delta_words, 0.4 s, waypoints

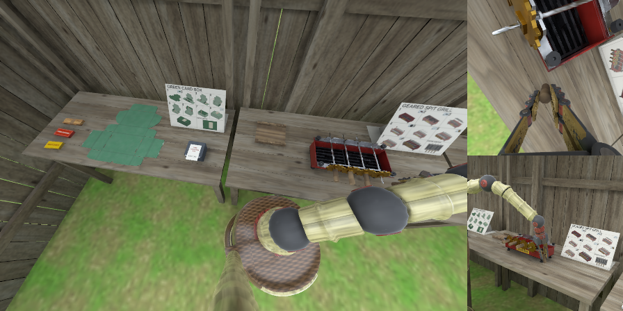R 924 827 259, 6 95 30, 55 -28 79, 23. Base. Camera 924, 0 88 47, 100 1 0

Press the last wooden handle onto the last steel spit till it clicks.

R left 26 up 11 near 57 tipaway 25 ccw 8 tipright 8 close 23 B500500500
